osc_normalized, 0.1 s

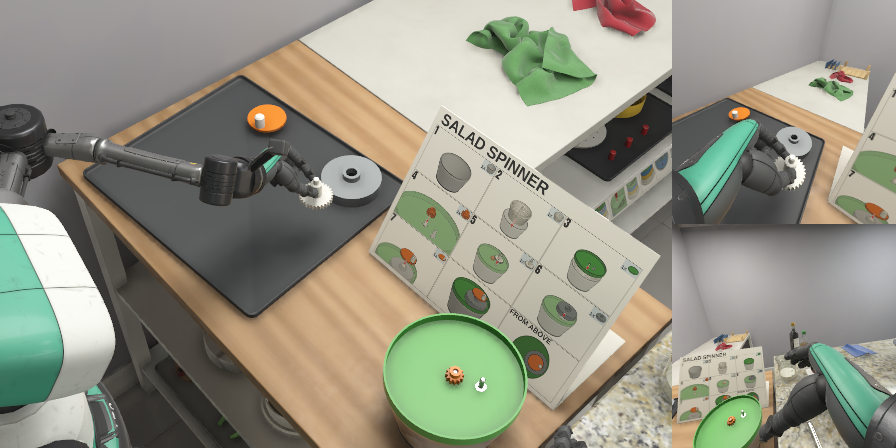R 481 -305 1242, 38 69 -62, 92 -20 34, 96, tips 15 -12 123, 21 106 124, 4 106 125, -13 107 122, -28 104 102. L 547 331 1021, 63 -23 -74, -40 -92 -5, 7, tips 15 -30 124, 16 -58 126, 7 -45 63, -10 -43 56, -22 -42 51. Base. Camera 149 -546 2035, 30 58 -76, 90 -44 1

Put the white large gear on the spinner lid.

[0.000, 0.000, 0.000, 0.000, 0.000, 0.000, -1.00, 0.000, 0.000, 0.000, 0.000, 0.000, 0.000, 0.000, 0.000, 0.000, 0.000, 0.000, 0.000, 0.000, 0.000, 0.000, 0.005, -0.140, 0.017, 0.002, -0.001, -0.066, 1.00, 0.000, 0.000, 0.000, 0.000, 0.000, 0.000, 0.000, 0.000, 0.000, 0.000, 0.000, 0.000, 0.000, 0.000, 0.000, 0.000, 0.000, 0.000]
